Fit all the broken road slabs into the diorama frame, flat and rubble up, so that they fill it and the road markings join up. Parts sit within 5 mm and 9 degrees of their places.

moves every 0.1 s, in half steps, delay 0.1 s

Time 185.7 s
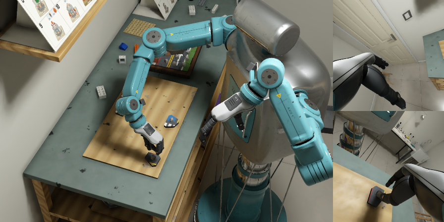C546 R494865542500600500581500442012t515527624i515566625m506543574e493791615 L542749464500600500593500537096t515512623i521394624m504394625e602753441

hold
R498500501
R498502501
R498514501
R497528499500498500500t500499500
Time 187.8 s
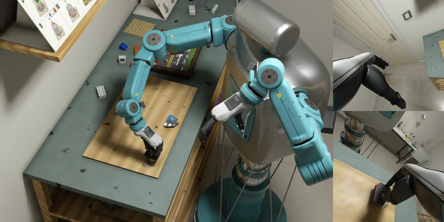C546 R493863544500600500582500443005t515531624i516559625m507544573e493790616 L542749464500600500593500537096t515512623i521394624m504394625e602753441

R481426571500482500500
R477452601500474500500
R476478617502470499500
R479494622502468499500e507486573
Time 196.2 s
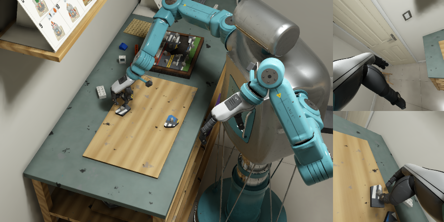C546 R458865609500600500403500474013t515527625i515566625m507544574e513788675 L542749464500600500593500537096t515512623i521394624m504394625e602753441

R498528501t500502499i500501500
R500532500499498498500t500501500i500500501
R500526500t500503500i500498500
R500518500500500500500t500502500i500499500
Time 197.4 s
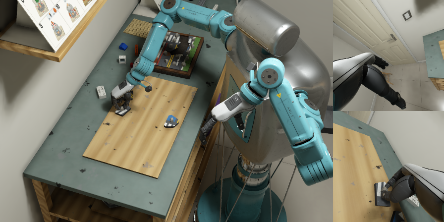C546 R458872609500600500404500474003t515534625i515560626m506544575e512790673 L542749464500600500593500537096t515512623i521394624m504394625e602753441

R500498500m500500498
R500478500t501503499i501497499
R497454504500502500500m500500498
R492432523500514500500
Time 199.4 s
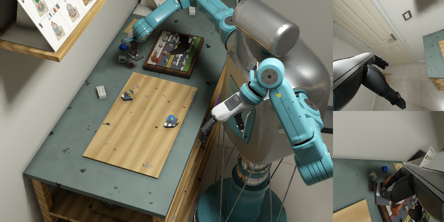C546 R474852684499600499489500599003t515534624i516559625m506544572e537782692 L542749464500600500593500537096t515512623i521394624m504394625e602753441

R560502558501562497500
R562502553499562498500e525504509 Le502500499
R564500548500562500500
R564500539500562500500
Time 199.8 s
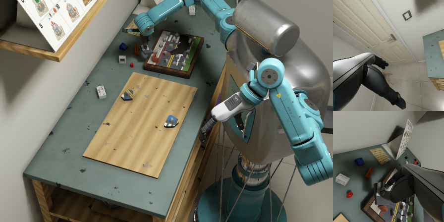C546 R487852695499600499536501593003t515534624i516559625m506544572e543782694 L542749464500600500593500537096t515512623i521394624m504394625e602753441

R563500534501562497500
R561500529501562497500
R561500524500562500500
R560500520500564500500
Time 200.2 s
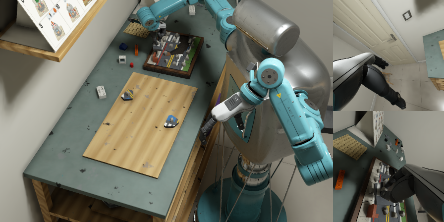C546 R501852701499600500574501567002t515534624i516559625m506544572e548781696 L542749464500600500593500537096t515512623i521394624m504394625e602753441

R557500513499562498500
R552500509499562498500
R548500506499562498500e515490503
R543500504499562498500e513482502
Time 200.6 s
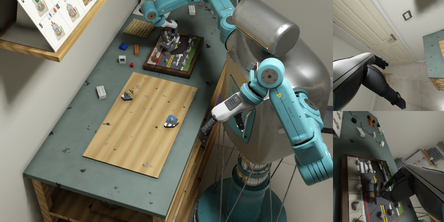C546 R511852702499600499595501532002t515534624i516559625m506544572e553780697 L542749464500600500593500537096t515512623i521394624m504394625e603753441

R539500502500562500500e513482502
R534500500500562500500e520490503
R531500499500564500500e522498504
R527500499499564498500e520500503
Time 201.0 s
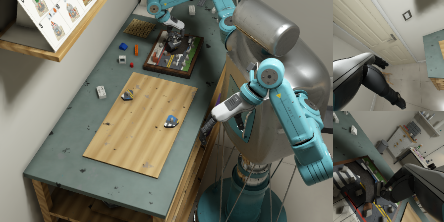C546 R518852702499600500599501485002t515534624i516559625m506544572e557777698 L542749464500600500593500537096t515512623i521394624m504394625e602753441

R523500501499562498500e522498502
R517500502500562500500e524504503
R513500502500562500500
R510500506500562500500
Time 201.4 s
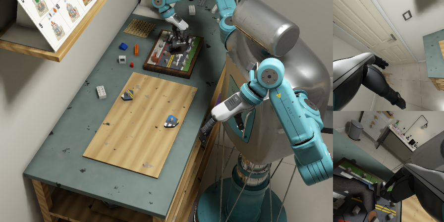C546 R522852702500600500581500442002t515534624i516559625m506544572e562778698 L542749464500600500593500537096t515512623i521394624m504394625e602753441

R507500510500562500500
R505500513500562500500
R504500516500562500500e523504501
R502500521498562501500e530512500
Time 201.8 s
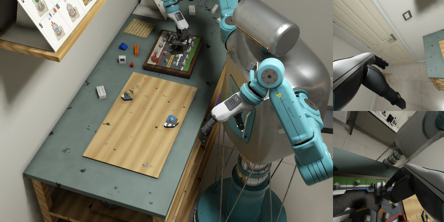C546 R524852705500600500546500411002t515534624i516559625m506544572e567778698 L542749464500600500593500537096t515512623i521394624m504394625e602753441

R501500527498562501500
R501500531500562500500
R501500536500562500500
R501500540500562500500
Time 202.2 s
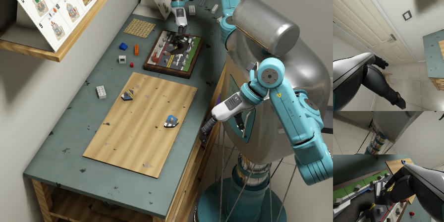C546 R524852712500600500501500400002t515534624i516559625m506544572e572779698 L542749464500600500593500537096t515512623i521394624m504394625e602753441

R504502546501564502500
R507506551501564502500e527514499
R511510555500560500500e523518497
R513518554500556500500e517518498
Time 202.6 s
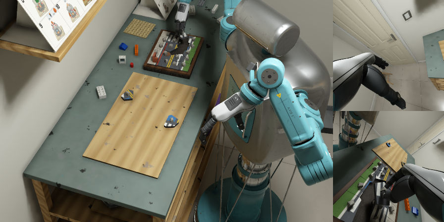C546 R525853722500600499455500410002t515534624i516559625m506544572e577781698 L542749464500600500593500537096t515512623i521394624m504394625e602753441

R513526550500550500500e513518495
R510530536502534499500e507520496
R507530521503520501500e506526499
R503520510
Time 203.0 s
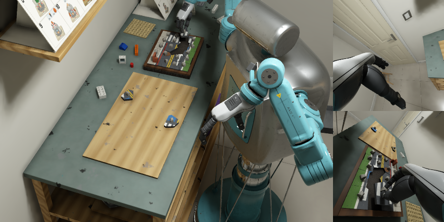C546 R527859730500600500433500426002t515534624i516559625m506544572e578786697 L542749464500600500593500537096t515512623i521394624m504394625e602753441

R502508504500502500500
hold
hold
R498514496510504497500
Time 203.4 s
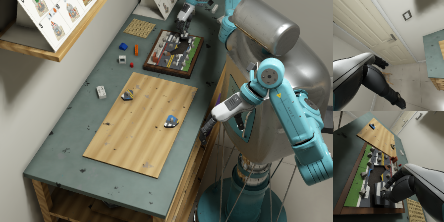C546 R528860731500600500432500427002t515534624i516559625m506544572e578787697 L542749464500600500593500537096t515512623i521394624m504394625e603753441

R497528495517508493500
R498528496
R497520499
R498516501
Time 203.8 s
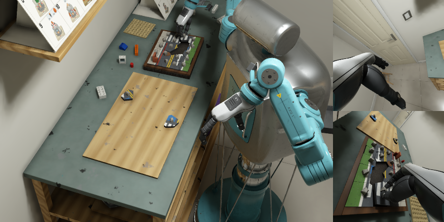C546 R527866730503600507429507430002t515534624i516559625m506544572e580787697 L542749464500600500593500537096t515512623i521394624m504394625e603753441

R500512500
R502510499
R500508500500498500500
R501508502
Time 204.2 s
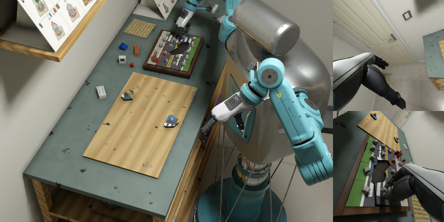C546 R527868730503600507430507429002t515534624i516559625m506544572e579788697 L542749464500600500593500537096t515512623i521394624m504394625e603753441

R500506500500498500500
hold
R500500500
hold
hold
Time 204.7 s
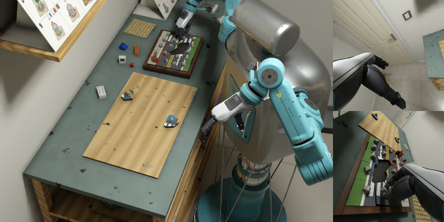C546 R527869730503600507430507428003t515533624i516560626m506544572e579789697 L542749464500600500593500537096t515512623i521394624m504394625e603753441

Ri500499500
Rt500501500
Rt500499500i500501500
Rt500498500i500501500
Rt500498500i500502500
Rt500497500i500503500
Rm500500501
Rt500498500i499503500
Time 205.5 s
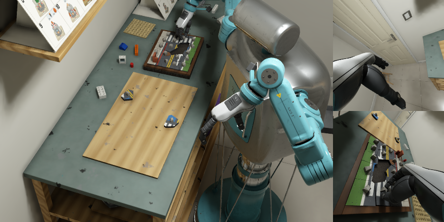C546 R527869730503600507430507428008t515531624i516563625m506544572e579789697 L542749464500600500593500537096t515512623i521394624m504394625e603753441

Rm500500502
hold
R500498500t500497500i500502500
R500478500i500503500
R495458496
R477444474
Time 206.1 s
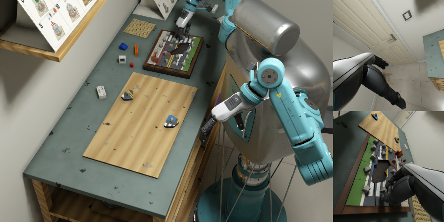C546 R527866730503600507430507429012t515528624i516566625m507544574e580786697 L542749464500600500593500537096t515512623i521394624m504394625e603753441

R451442447500498500500e517460498
R432460423498496501500
R422482408496496502500
R420496400496496502500
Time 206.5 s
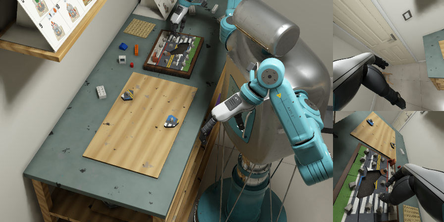C546 R514856715503600507432507427013t515527624i515567626m507544574e581778697 L542749464500600500593500537096t515512623i521394624m504394625e602753441

R421500397496496502500e466488504
R422500396496496502500e462498505
R424498395496496502500e454498504
R428498394e445496502
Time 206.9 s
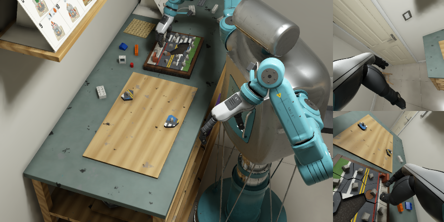C546 R499855696502600505434505425013t515527624i515567626m507544574e572776698 L542749464500600500593500537096t515512623i521394624m504394625e603753441

R431500392496496502500e441496500
R432500389496496502500e437500497
R434500388496496502500e428504493
R436500389e426510489
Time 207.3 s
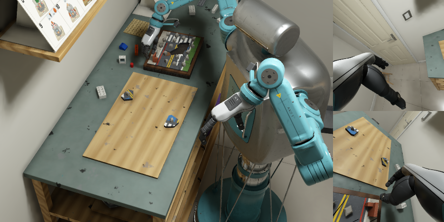C546 R483855672501600503436503424013t515527624i515567626m507544574e558776698 L542749464500600500593500537096t515512623i521394624m504394625e602753441

R438500388496496502500
R441500384496496502500
R444504387496496502500
R454520400
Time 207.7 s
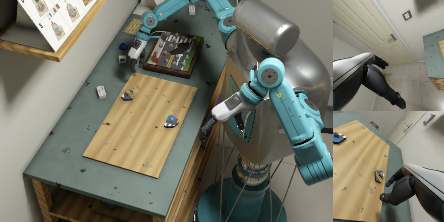C546 R470856648501600501438501422013t515527624i515567626m507544574e540780693 L542749464500600500593500537096t515512623i521394624m504394625e602753441

R464536419498498501500
R477544449
R490540476
R497524495
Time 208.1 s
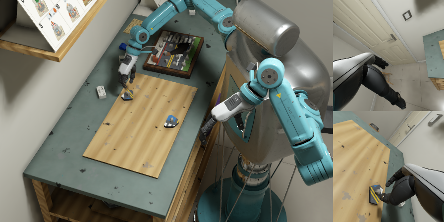C546 R463864632500600500439500421013t515527624i515567626m507544574e530785688 L542749464500600500593500537096t515512623i521394624m504394625e602753441

hold
R500500500
hold
R500502500
R500514500
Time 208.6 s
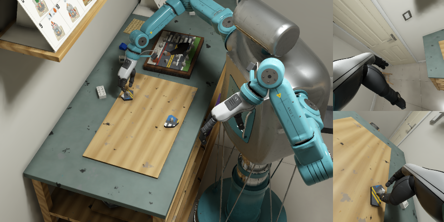C546 R463866632500600500439500421013t515527624i515567626m507544574e529786688 L542749464500600500593500537096t515512623i521394624m504394625e602753441

R499526498t500501500i499499500
R499530498
R500526500t500503500i500497500
R499520503
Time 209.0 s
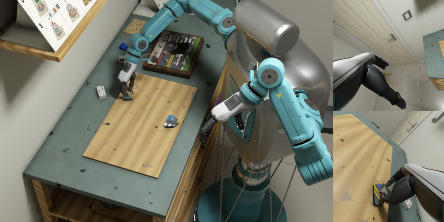C546 R463871632500600500439500421011t515528624i515566626m507544574e528787686 L542749464500600500593500537096t515512623i521394624m504394625e602753441

R500512500m500500499
Rt500504500i500495500m500500501
R500502500t500504500i500495500m500500501
Rt500504500i501494500
